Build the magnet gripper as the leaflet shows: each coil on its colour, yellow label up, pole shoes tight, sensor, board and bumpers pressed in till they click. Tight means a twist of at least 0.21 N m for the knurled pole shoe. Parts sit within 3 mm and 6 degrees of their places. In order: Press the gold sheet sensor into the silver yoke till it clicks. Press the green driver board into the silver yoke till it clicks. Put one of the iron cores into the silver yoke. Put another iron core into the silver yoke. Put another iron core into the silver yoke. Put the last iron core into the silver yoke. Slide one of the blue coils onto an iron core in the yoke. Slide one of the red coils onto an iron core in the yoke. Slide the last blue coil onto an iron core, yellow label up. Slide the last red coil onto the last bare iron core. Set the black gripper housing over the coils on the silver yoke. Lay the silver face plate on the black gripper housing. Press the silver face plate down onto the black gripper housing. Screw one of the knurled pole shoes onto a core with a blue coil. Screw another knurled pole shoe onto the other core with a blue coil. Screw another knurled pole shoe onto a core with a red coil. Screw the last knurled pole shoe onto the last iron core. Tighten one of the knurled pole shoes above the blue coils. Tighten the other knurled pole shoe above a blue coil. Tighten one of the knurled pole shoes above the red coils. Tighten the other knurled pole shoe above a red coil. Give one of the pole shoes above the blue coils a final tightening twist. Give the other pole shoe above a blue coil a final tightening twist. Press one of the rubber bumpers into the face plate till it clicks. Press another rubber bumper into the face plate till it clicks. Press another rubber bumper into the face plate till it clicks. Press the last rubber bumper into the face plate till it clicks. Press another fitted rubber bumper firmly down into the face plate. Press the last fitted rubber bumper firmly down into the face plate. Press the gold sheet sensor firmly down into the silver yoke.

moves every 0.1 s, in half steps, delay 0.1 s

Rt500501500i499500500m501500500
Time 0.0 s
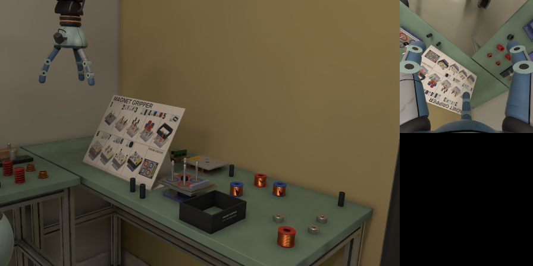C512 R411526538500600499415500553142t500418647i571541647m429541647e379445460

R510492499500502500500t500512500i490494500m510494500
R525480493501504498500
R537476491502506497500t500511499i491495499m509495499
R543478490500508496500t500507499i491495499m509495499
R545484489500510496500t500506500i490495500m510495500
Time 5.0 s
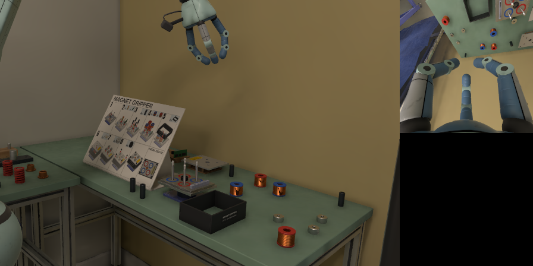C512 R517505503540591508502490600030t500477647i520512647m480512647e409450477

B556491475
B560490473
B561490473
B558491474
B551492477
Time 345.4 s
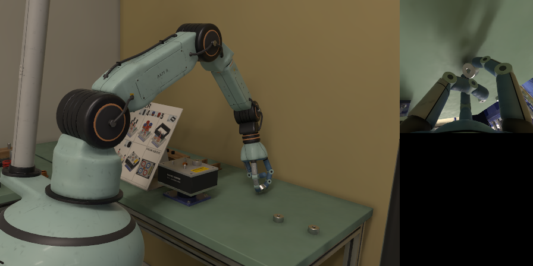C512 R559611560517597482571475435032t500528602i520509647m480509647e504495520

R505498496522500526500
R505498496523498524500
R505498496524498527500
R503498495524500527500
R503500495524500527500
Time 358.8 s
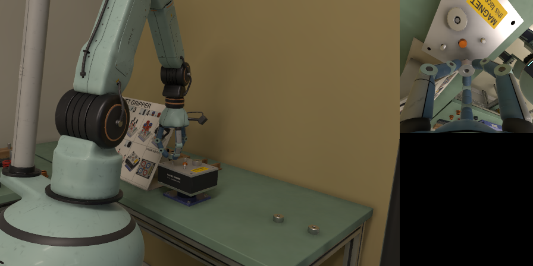C512 R487582545500600499440499420023t500481646i517510647m483511646e469453492

R500510500
R500510500
R500510500
R500510500
R500508500
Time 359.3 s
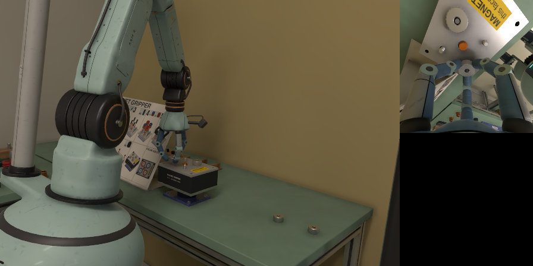C512 R487585545500600499440499420023t500481646i517510647m483511647e469454495

R500510500
hold
R500500500
hold
hold
hold
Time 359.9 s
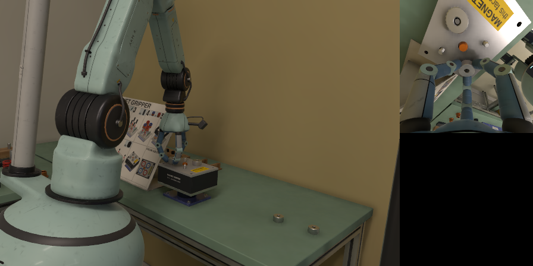C512 R487585545500600499440499420023t500481646i517510647m483512646e470455495

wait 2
R498500499500548500500
R500500500500598500500
R500502500502616501500
R500500500502616501500
R500500500500618500500
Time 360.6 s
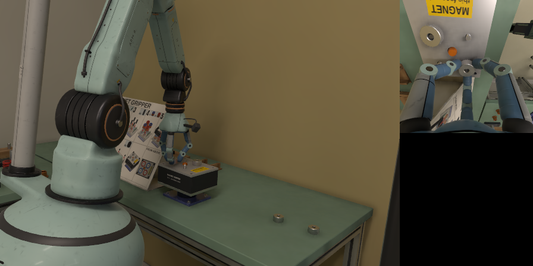C512 R487585545499600500401499487023t500481646i517510647m484512646e470454495

R500502500499618502500t501513494i483493491
R500500500502616501500
R500500500502618501500
R499500502502618501500t501513494i483494492m516489491
R499500502499616502500
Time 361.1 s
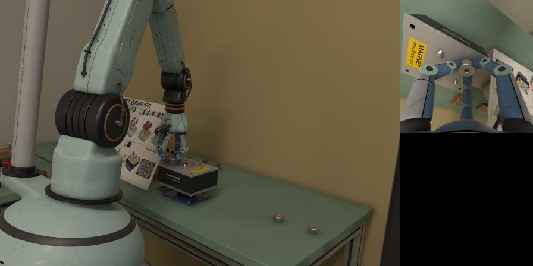C512 R487585545499600500436499577023t500481646i517510646m484512646e470454494

R499500502501616503500
R502500501502618501500
R502500501500616500500
R501500503500616500500
R502500501502618501500
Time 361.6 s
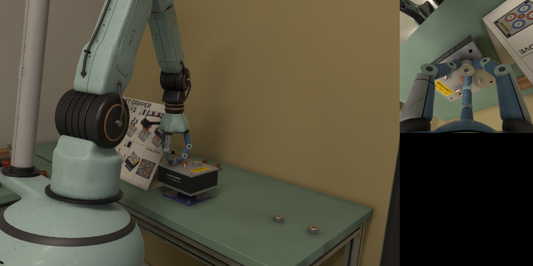C512 R487586545500600500550500586023t500481646i517510646m484511646e469454494

R502500501502616501500
R502500501502616501500
R502500501502618501500
R502500501502616501500
R502500501501616503500
